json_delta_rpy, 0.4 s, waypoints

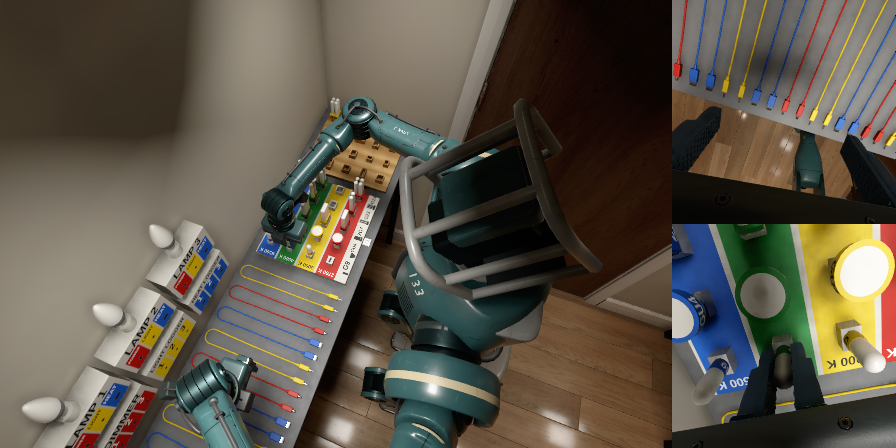R 465 -107 50, 0 0 -100, -99 11 0, 14. L 395 313 233, 0 0 -100, 0 -100 0, 110. Base. Camera 169 322 1045, 16 -46 -87, -96 -27 -4

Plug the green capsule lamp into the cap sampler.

{"right": {"position": {"x": 1.4, "y": 2.5, "z": 2.0}, "rotation": {"roll": 0.2, "pitch": -0.1, "yaw": 0.1}, "grip": 0.29}, "left": {"position": {"x": -0.4, "y": 0.2, "z": 0.9}, "rotation": {"roll": 0.0, "pitch": -0.1, "yaw": 0.0}}, "base": {"forward": -0.1, "left": 0.0, "turn_left": 0.0}}
